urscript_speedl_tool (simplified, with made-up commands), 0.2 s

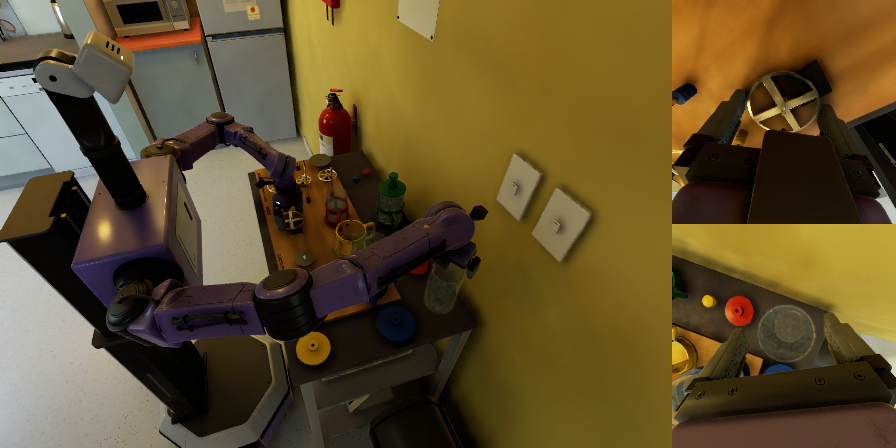R 261 660 534, 29 91 31, 73 0 -68, 94. L -176 799 845, 0 100 0, -47 0 -88, 94. Base. Camera 818, -2 70 71, 100 3 0

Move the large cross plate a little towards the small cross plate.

right: speedl(in_tool([0.000, 0.000, 0.000, 0.00, 0.00, 0.00]), a=5)
right: rq_move(0)
left: speedl(in_tool([0.001, -0.002, 0.002, 0.00, 0.00, 0.00]), a=5)
left: rq_move(0)
set_base([0.000, 0.000, 0.00])
